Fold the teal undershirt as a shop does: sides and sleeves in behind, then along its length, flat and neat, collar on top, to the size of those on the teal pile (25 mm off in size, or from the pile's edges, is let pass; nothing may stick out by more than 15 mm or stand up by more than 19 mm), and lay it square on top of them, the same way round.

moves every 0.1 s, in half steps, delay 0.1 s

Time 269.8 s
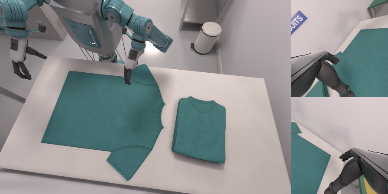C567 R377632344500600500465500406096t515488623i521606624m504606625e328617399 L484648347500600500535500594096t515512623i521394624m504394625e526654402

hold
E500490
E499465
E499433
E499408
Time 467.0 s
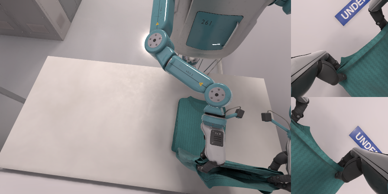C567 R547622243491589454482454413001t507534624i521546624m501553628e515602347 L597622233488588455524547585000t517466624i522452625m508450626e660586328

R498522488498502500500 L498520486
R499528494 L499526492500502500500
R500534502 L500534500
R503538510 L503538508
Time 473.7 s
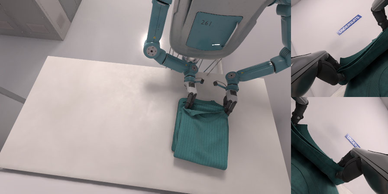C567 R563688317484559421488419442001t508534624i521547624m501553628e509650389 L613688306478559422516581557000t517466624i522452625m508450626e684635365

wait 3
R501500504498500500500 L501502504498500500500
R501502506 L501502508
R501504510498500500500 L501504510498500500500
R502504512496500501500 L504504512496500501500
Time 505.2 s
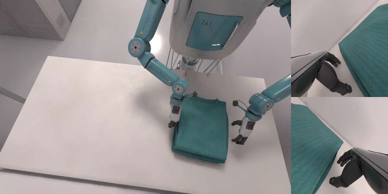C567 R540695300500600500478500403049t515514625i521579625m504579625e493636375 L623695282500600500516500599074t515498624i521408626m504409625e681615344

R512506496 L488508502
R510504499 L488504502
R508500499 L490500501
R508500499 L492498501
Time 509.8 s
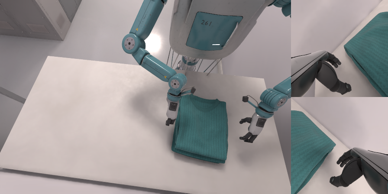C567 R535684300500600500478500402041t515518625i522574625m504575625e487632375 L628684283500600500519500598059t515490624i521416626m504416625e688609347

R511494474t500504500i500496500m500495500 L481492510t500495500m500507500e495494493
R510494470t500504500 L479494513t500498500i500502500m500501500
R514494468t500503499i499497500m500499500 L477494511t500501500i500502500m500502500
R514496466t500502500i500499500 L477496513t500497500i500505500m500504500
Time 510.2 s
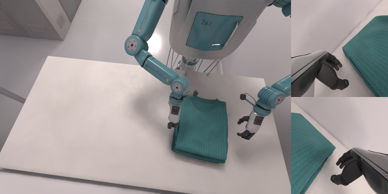C567 R537683294500600500479500402032t516523625i521570625m504570625e492631370 L624683285500600500520500598044t515483624i521423626m504424625e687609345

R515496464500498500500t500503500i500498500m500499500 L474498514t500496500m500504500
R515498464t500507499i500496499m500497499 L474498514t500499500i500502500m500501500
R517498461t499500500i500501500m500499500 L472500514500502500500t500494499i500504499m500502499
R517500461m500501500 L470502516t500498500i500501500m500501500
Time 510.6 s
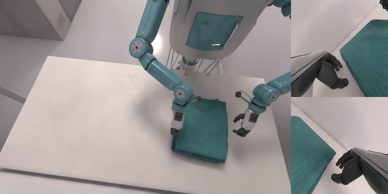C567 R540682286500600501479501402024t516528624i521566625m504568625e498629365 L618682288500600500520500598038t515480624i521428626m504428625e685610344

R519500459 L468504516t500498500i500502500
R521504459t500498500 L466508517t500501500i500498500
R523508459 L468512514i500499500
R521512461 L475514511
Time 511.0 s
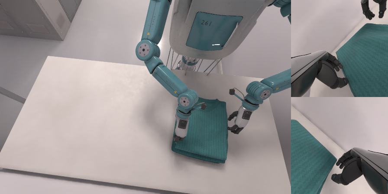C567 R544682278500600501479501402030t515525624i521569625m504569625e505627361 L612683291500600500521500598034t515478624i521430625m504429625e682613343

R516516468 L485516508
R511518478 L493520505
R505522489 L496522502
R501526494 L498522500e492504497
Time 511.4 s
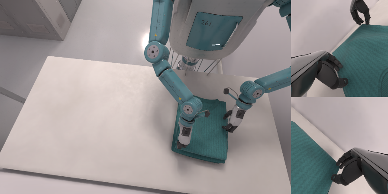C567 R547686271500600501479501402030t515524624i521569625m504570625e514625357 L608686293500600500521500598035t515478624i521428625m504429625e679615343

R500528498 L498522500
R500526498 L500520500
R500524500 L500520500
R500522500 L500516500
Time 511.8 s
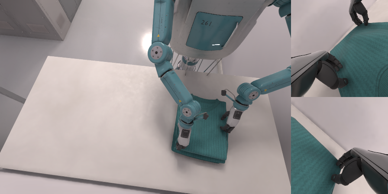C567 R547692270500600500479500402030t515524624i521569625m504569625e518626357 L608691293500600500521500598035t515478624i521428625m504429625e677617343

L498510500m500499500
L500504500t500500501
R500506502m500500501
hold
hold
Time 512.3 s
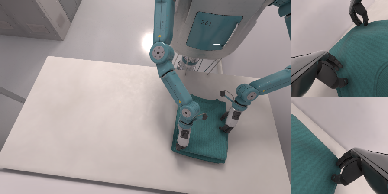C567 R547693270500600500479500402029t515524624i521569625m504569625e519626357 L608693293500600500521500598035t515478625i521428625m504428625e677618343

hold
Ri500501501 Lt500501500
Rt501500501m500501500
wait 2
R500502500 L500498500
R500496500 L500494500
R498490500 L500488498
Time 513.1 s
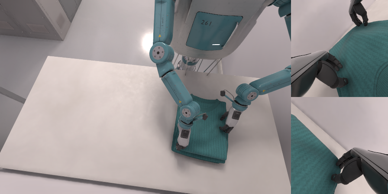C567 R547693270500600500479500402029t515525625i521569626m504569625e519626357 L608692293500600500521500598035t515478625i521428625m504428625e677618343

R498484502 L500484498t500501499i501500500
R500480502 L498482500
R500478500t500500499 L500482502i500499500
R502480500i500500499e487490496 L500484502i499500500
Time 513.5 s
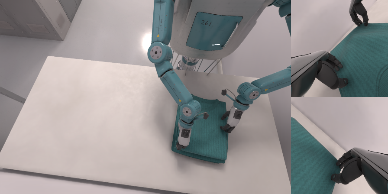C567 R547689271500600500479500402030t516525625i521570626m504570625e516625357 L608689293500600500521500598036t515479624i522428625m504428625e678616343

R502484502 L500484502t500499501
R505486505 L503486506
R511486511 L506486511
R518488516 L508488517
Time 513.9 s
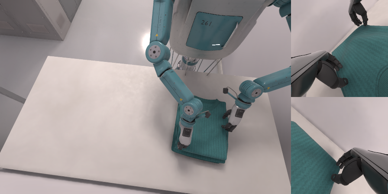C567 R548686271500600500479500402030t516525624i521569625m504570625e515624357 L609686294500600500521500598035t515478625i521428625m504428625e679615343

R525490521 L509488525
R529492524 L512492531
R532492528 L512492533
R530496528 L512496533
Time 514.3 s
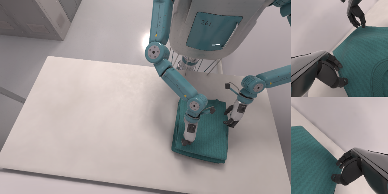C567 R555683277500600500479500402030t516525624i521569625m504570625e514626358 L611683301500600500521500598035t515478625i521428625m504428625e684614346

R527498525 L512500531e515494510
R529502524 L512504531
R532504528 L510506531
R532508528 L510510533
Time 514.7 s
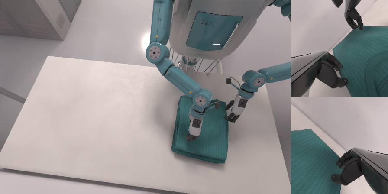C567 R560684282500600500479500402030t516525624i521569625m504570625e515628359 L613684306500600500521500598035t515478625i521428625m504428625e687614348

R530508526 L510510531
R525510523 L509512525
R518512518 L506512517
R513512510 L503514510
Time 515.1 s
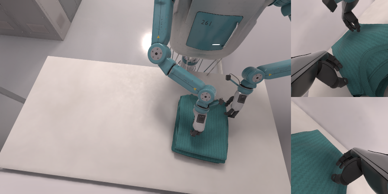C567 R566685287500600500479500402030t516525624i521569625m504570625e517631361 L616686312500600500521500598035t515478625i521428625m504428625e689615351

R507514505 L501516504
R502518504 L500518502
R500520502 L500520502
R500520500 L500518502
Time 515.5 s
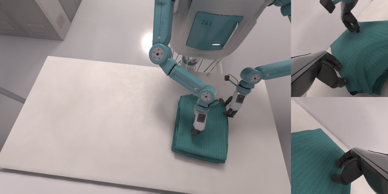C567 R567689288500600500479500402030t516525624i521569625m504570625e519632362 L616690313500600500521500598035t515478625i521428625m504428625e689617352

R500520500 L500516500
R498518500 L500516500
R500516502 L500516500
R500512502t499499501 L500510500
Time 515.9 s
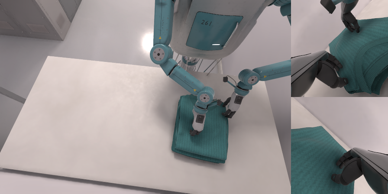C567 R567693288500600500479500402029t515525624i521569625m504570625e520633363 L616693313500600500521500598035t515478625i521428625m504428625e688619352

Ri500500501
Lt500501499
Li501500500
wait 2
Rm500499500
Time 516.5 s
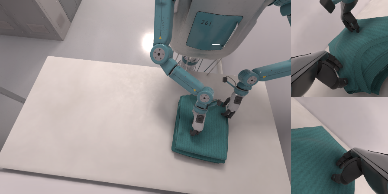C567 R567693288500600500479500402029t515525625i521569626m504569625e520633363 L616693313500600500521500598035t515478624i521428625m504428625e688619352

Rt500498500
R498498502 L500496500t500501501
R498486502e489494493 L500486500e503490494
R500474502 L500478500e505484491
R500466502i500500499m500501500 L500472500
R499466504496500501500 L500470502498500500500t500499500
